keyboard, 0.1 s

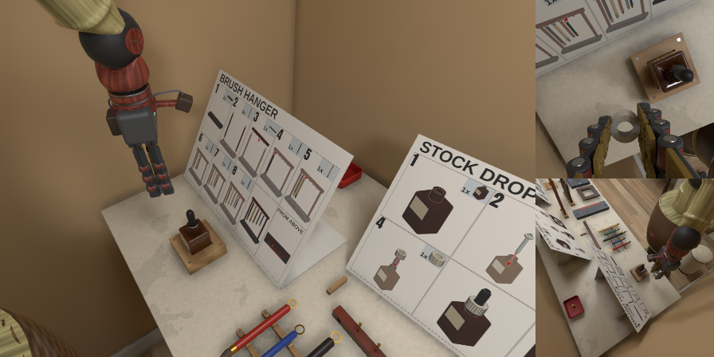R -223 440 472, 0 100 1, 26 1 -97, 27. Base. Camera 598, -1 68 73, 100 2 0

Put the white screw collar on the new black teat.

> d15 r2 s14 q2 x27
